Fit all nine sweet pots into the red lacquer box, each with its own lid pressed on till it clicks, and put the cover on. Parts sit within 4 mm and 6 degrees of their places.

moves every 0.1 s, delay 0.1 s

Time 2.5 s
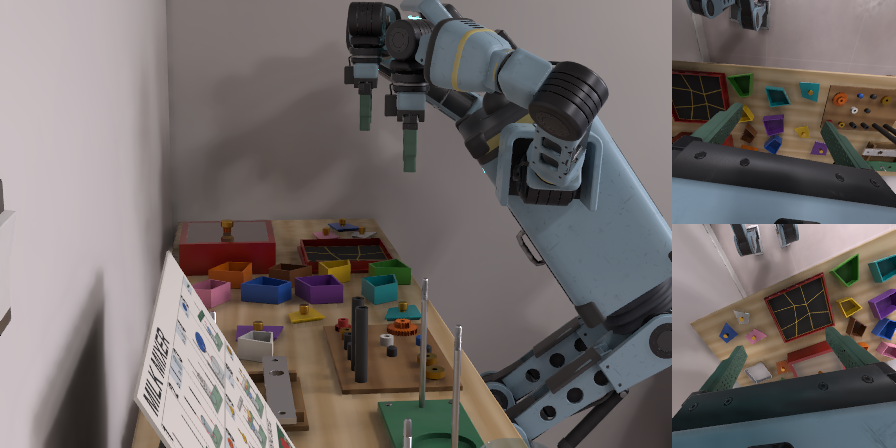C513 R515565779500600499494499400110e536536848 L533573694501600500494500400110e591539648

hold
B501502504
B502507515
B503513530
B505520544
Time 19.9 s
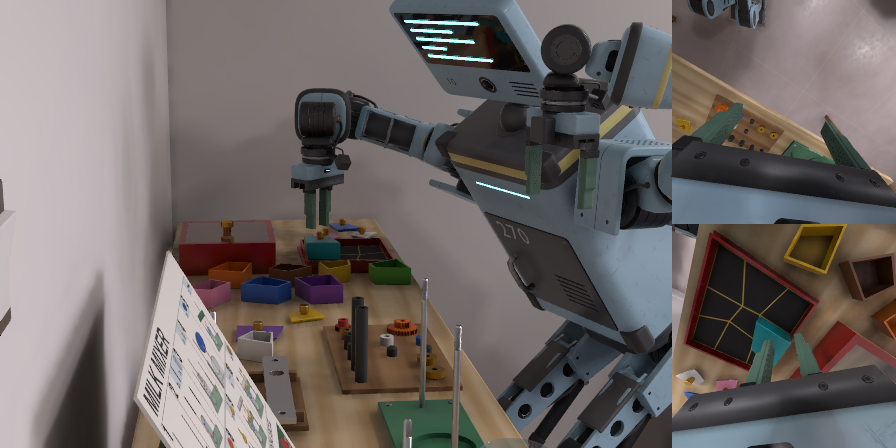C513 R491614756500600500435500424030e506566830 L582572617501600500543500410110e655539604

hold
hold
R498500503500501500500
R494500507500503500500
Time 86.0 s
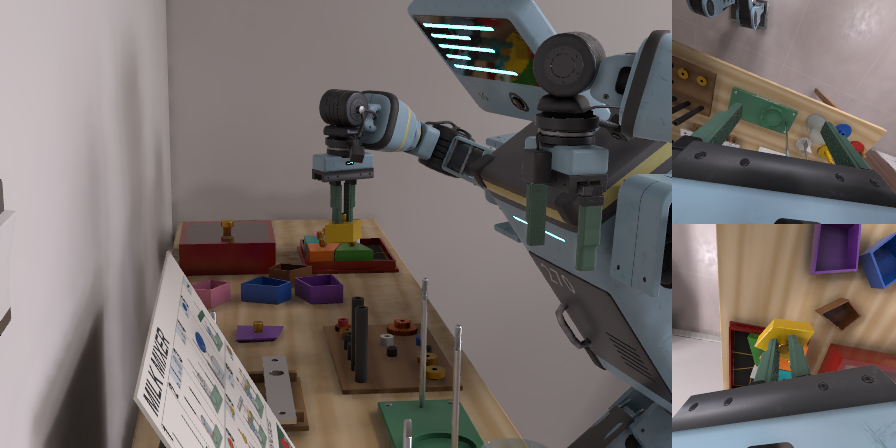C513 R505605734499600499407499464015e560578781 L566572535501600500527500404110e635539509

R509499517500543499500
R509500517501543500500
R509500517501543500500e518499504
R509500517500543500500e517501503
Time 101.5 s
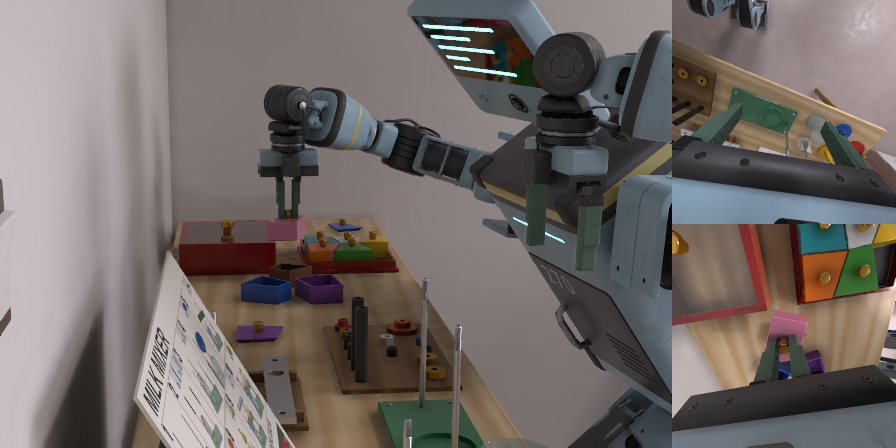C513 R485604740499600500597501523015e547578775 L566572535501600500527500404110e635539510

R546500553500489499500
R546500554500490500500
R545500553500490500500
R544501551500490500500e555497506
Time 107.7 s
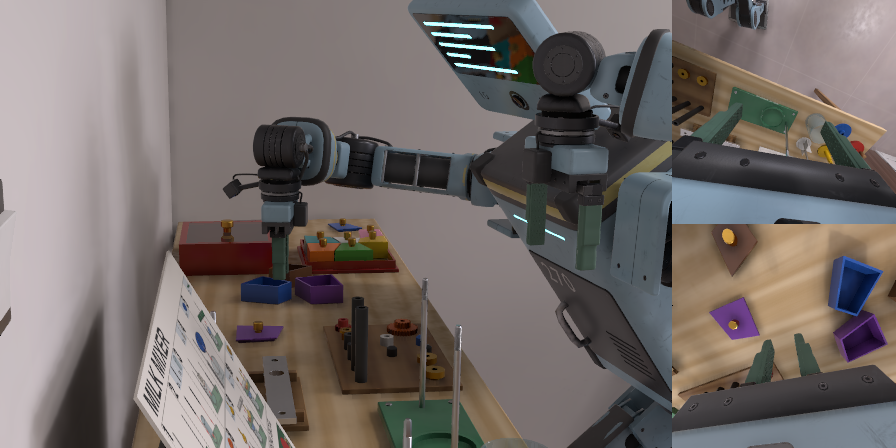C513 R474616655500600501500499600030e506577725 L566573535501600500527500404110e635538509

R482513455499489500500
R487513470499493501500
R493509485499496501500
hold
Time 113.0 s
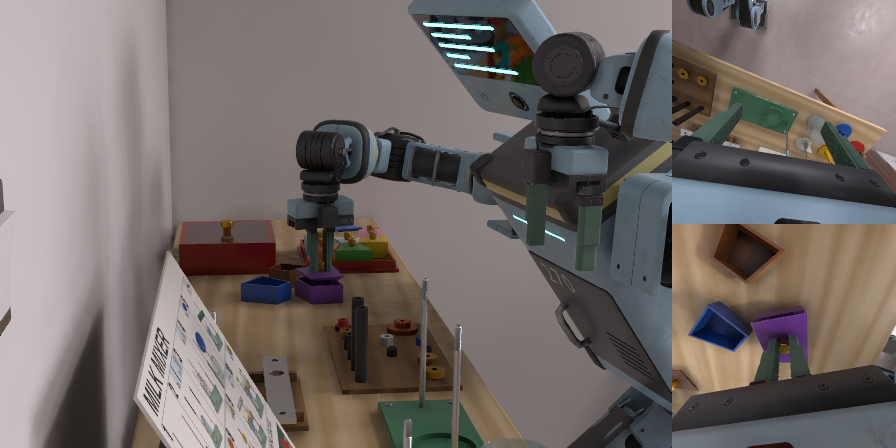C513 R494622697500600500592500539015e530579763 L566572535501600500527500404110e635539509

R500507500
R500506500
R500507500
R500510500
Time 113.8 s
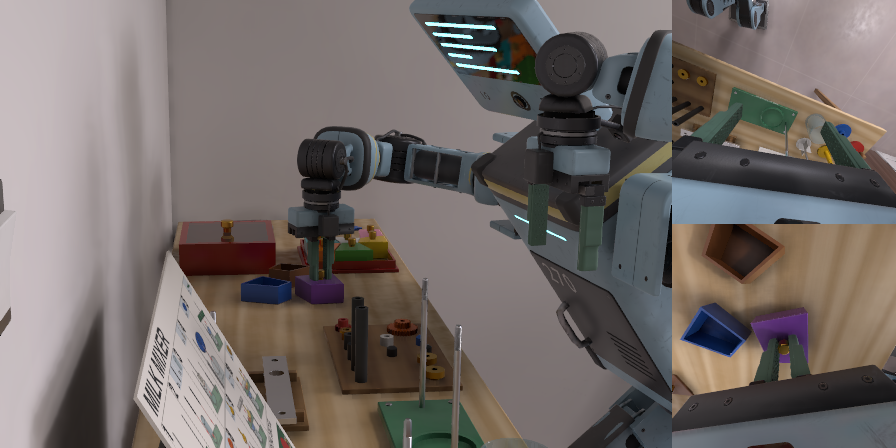C513 R494624697499600500592501539015e530580764 L566573535500600500527500404110e635538509

hold
hold
R501510500e501499501
R501503500
R501497500
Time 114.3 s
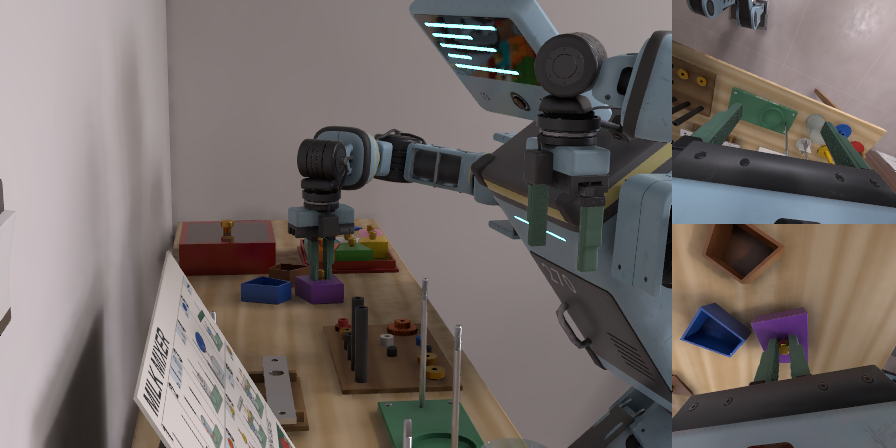C513 R494624697499600500592501539015e530579764 L566573535501600500527500404110e635539509

R501489500
R500475501
R500464503
R502461513501501500500
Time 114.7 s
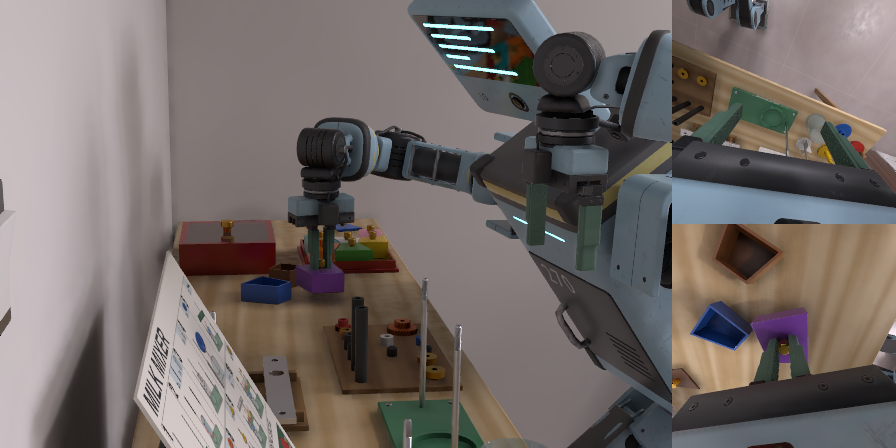C513 R494613698500600500592500539015e530577763 L566572535501600500527500404110e635539509

R505465527501503500500
R508477544500504500500
R510489557500505499500
R511496565500506499500
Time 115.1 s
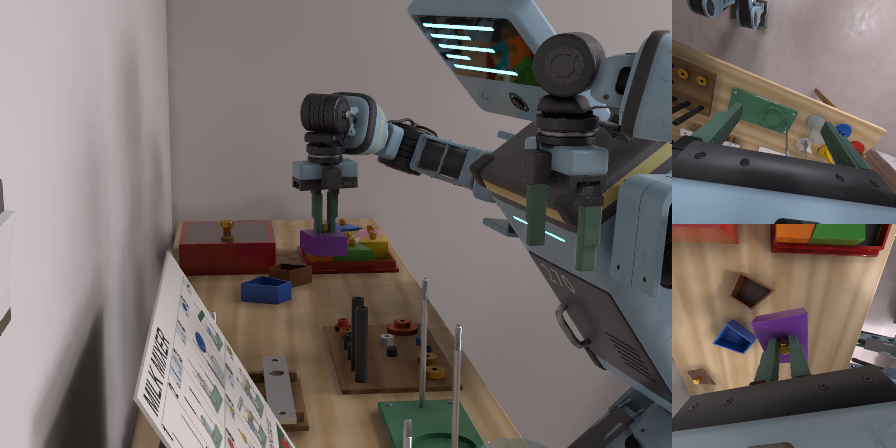C513 R496605715500600500594500534015e541576771 L566573535501600500527500404110e635539509

R511499567500506500500
R511500567501506500500
R511500567501506500500
R511499566500506500500e538506511
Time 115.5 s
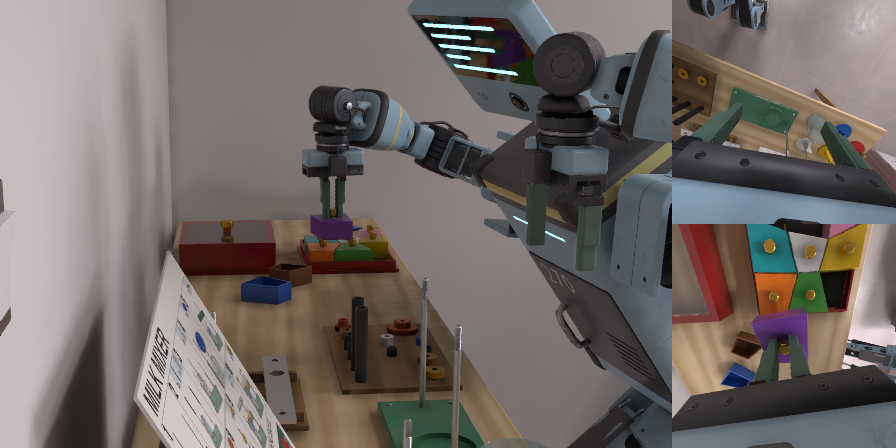C513 R500605744500600500597500525015e561579781 L566573535501600500527500404110e635539509

R511499566500506500500e533507508
R511501564501506500500
R510502560501506500500
R507503546501505500500e517494501
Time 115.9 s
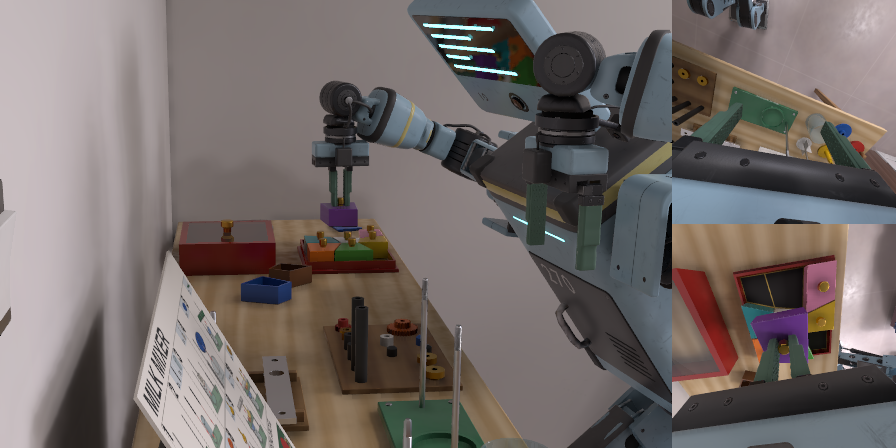C513 R505605774500600499599500515015e573581784 L566572535501600500527500404110e635539509

R504504531e514492501
R502503515501501500500e506492500
R500501505
hold
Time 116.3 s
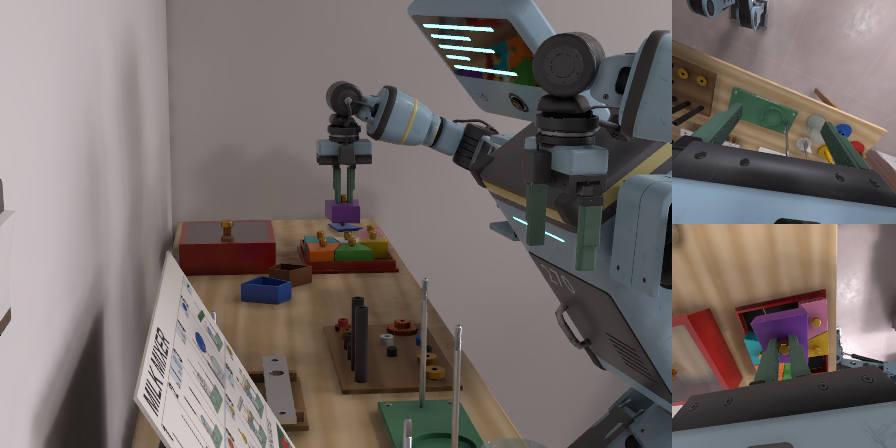C513 R506606781501600500599499513015e577578784 L566573535501600500527500404110e635539510

hold
hold
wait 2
R500505500
R501509499
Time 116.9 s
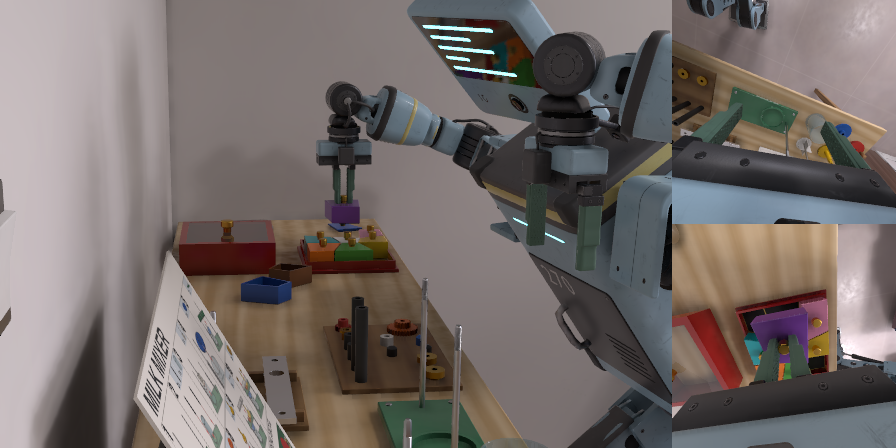C513 R505607780500600500599500514015e577578784 L566573535501600500527500404110e635539510

R501511499e507494500
R501511499
R501510500
R500509500
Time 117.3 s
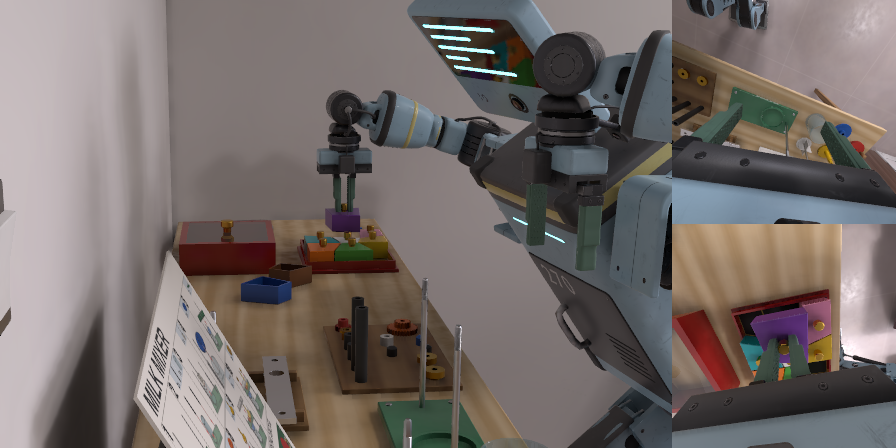C513 R506612780500600500599500513015e579576784 L566573535501600500527500404110e635539510

R500508500
R500507500
R500508500
R500510500
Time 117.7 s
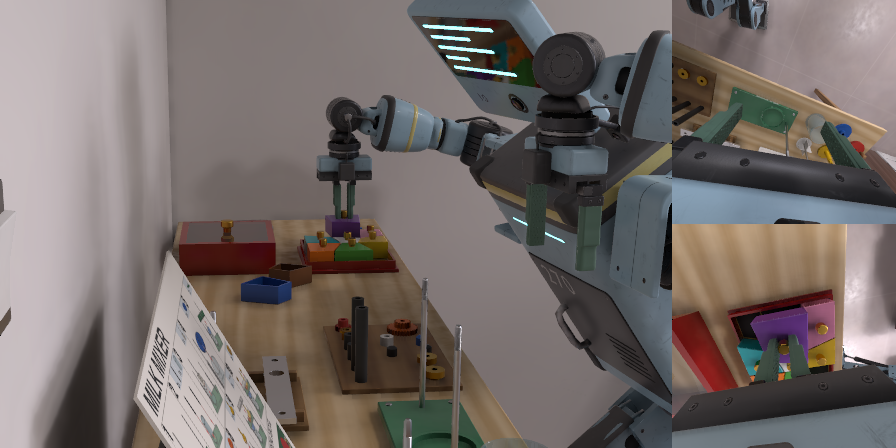C513 R506616780500600500599500514015e580576784 L566573535501600500527500404110e635539510

R500510500
R500509500
R500509500
R500509500
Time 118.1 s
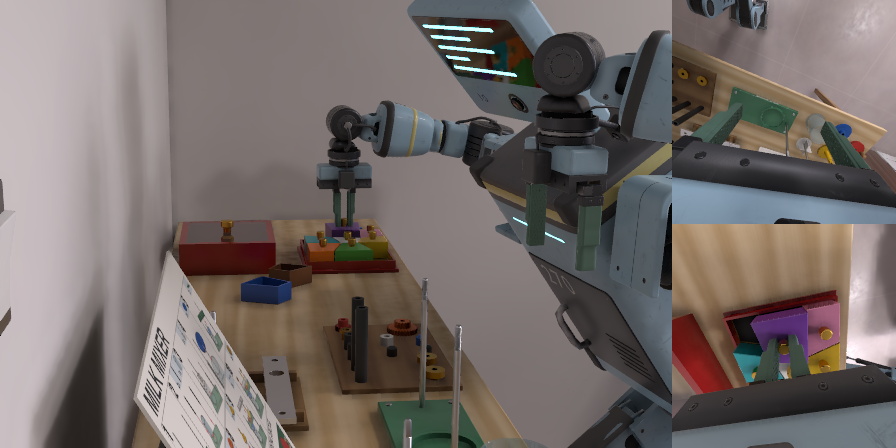C513 R506620780500600501599499513015e581576784 L566573535501600500527500404110e635539510

R500507500
R500505500
R500504500
R500503500
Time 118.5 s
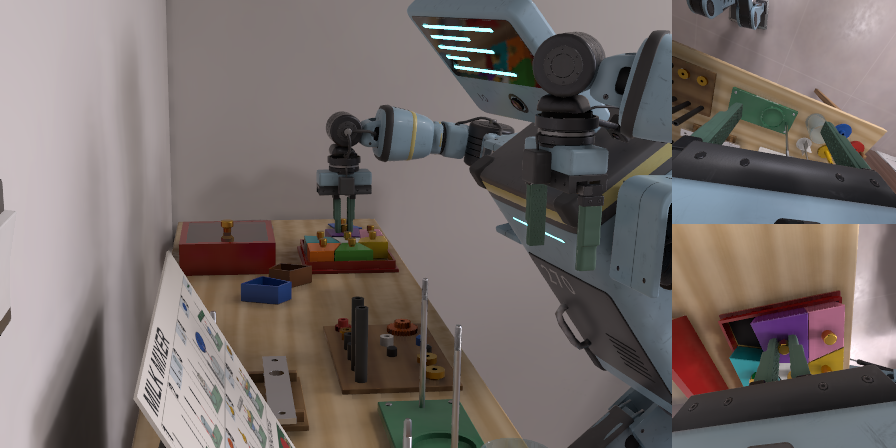C513 R506622780500600501599500513015e581576784 L566573535501600500527500404110e635539510

hold
hold
R500499500
R500499500500500500510
R500499500500500500506
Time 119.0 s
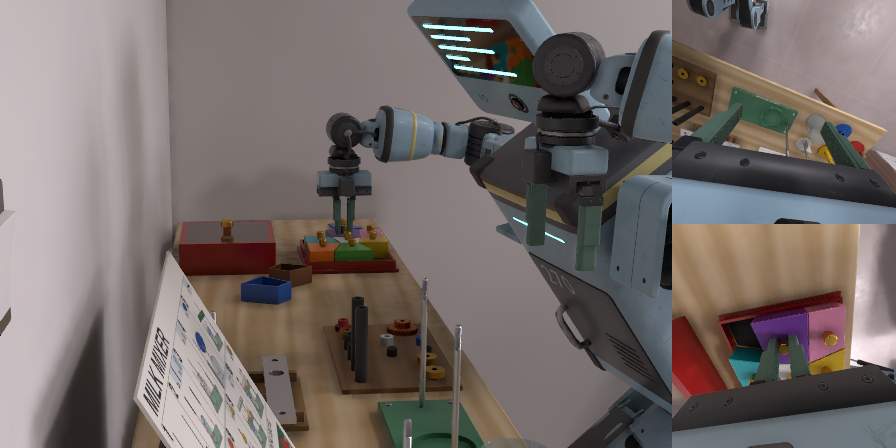C513 R506622780500600500599500513023e581576784 L566573535501600500527500404110e635539510

hold
hold
R500499500
R500496500
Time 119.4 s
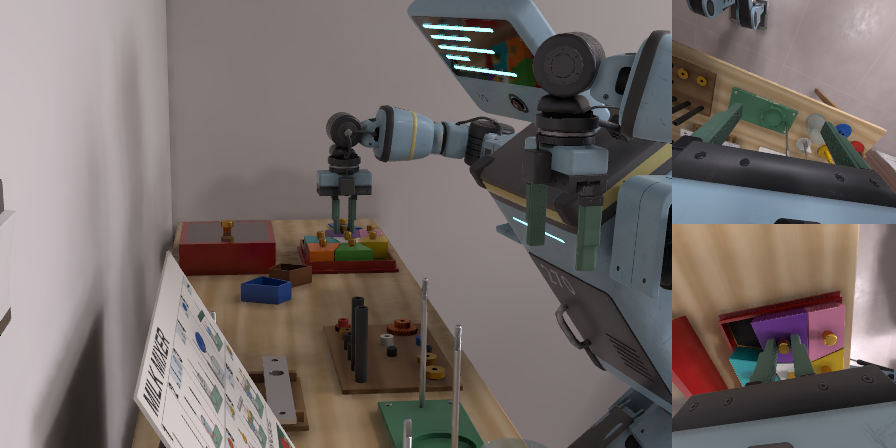C513 R506622780500600500599500513021e581576784 L566573535501600500527500404110e635539510

R500492499500500500510
R498485496
R494480490
R486486476
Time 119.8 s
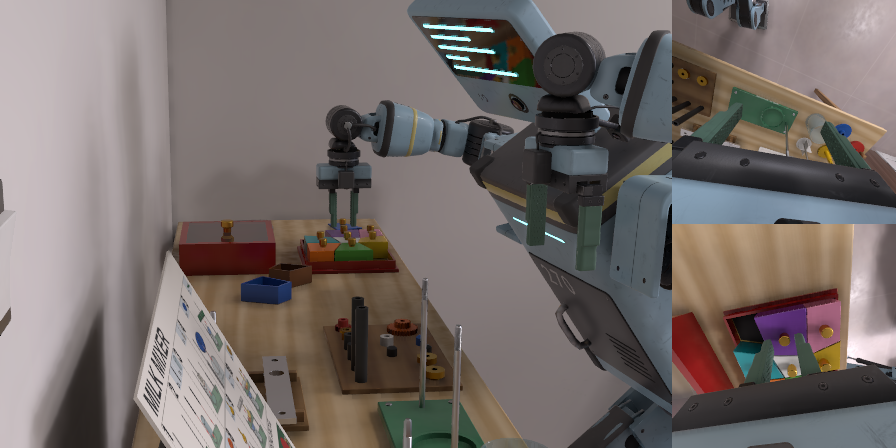C513 R505616778500600500599500513031e579576784 L566572535501600500527500404110e635539510

R479494462
R472499450500501500500
R468500443
R466500439
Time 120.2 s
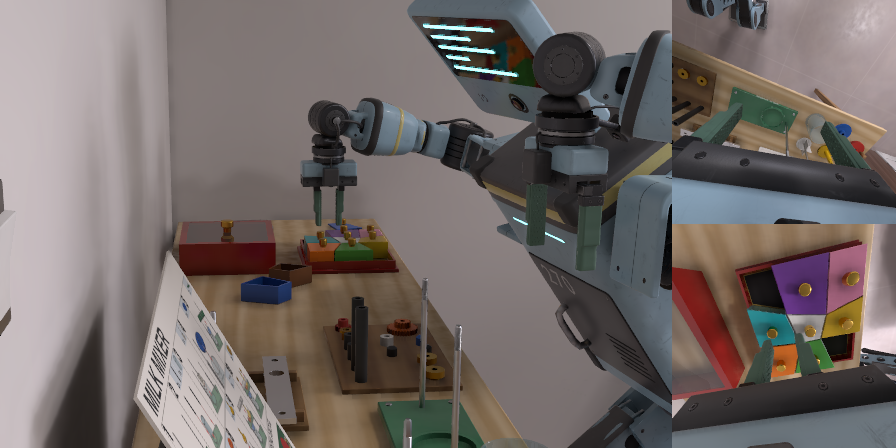C513 R494614758500600501599500513031e564578782 L566573535501600500527500404110e635539510

R466500439499501500500
R466500440e446507479
R466500440e448504475
R466500440
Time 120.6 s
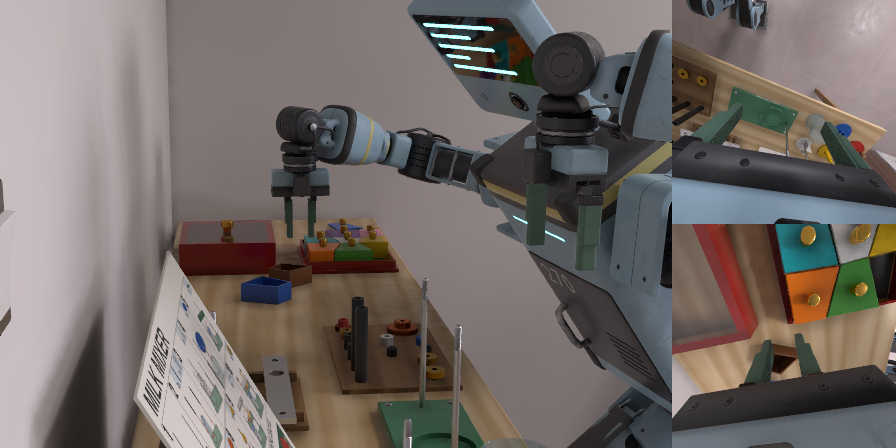C513 R480614731500600500599500512031e541581772 L566572535501600500527500404110e635538509

R466501440500501500500
R466500439
R467500439500501501500e455500455
R467500439e460491453
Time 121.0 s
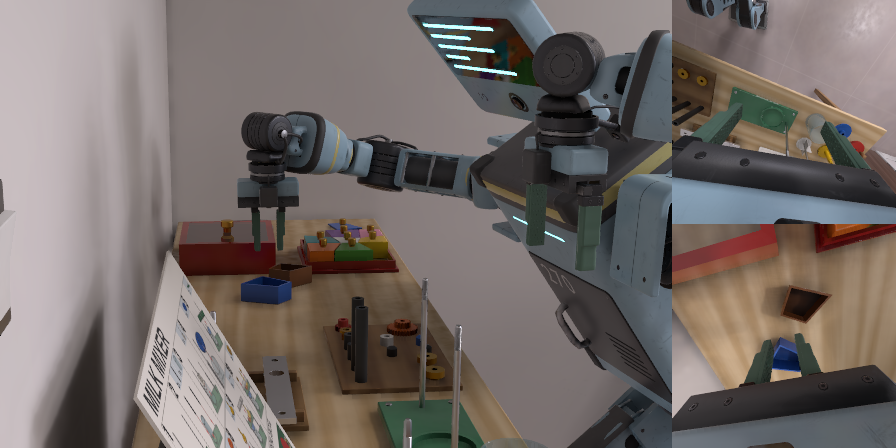C513 R466614704501600500599499510031e520583753 L566572535501600500527500404110e635538510

R466500440e464488450
R466500440500501500500
R466501440
R466505441
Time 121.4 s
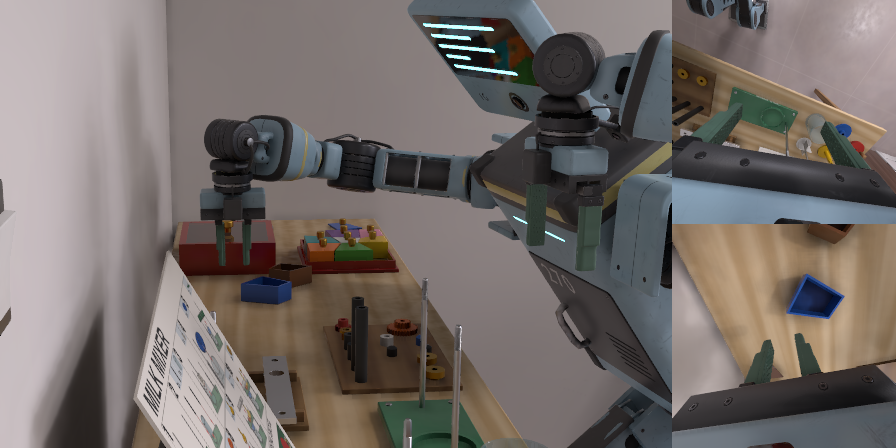C513 R453615678501600500600499509031e507579728 L566573535501600500527500404110e635539510

R469509445
R475512457
R483513471500501501500
R490509486
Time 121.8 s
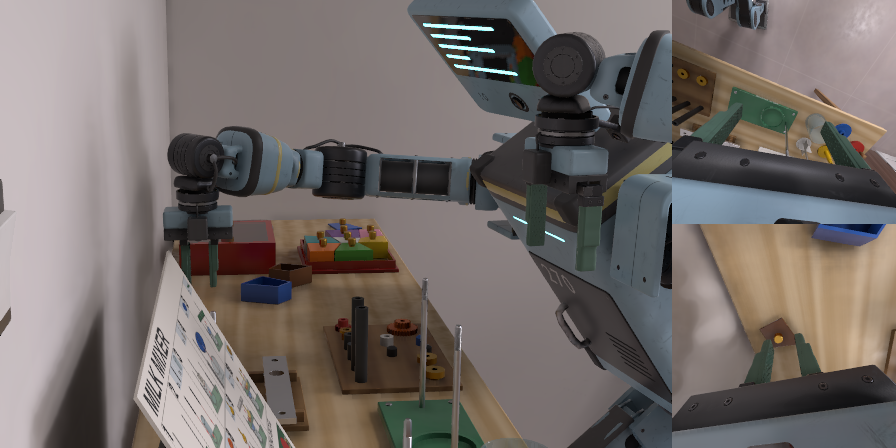C513 R443619658501600501600499508031e502578704 L566573535501600500527500404110e635539510

R496504496
hold
hold
R500500500
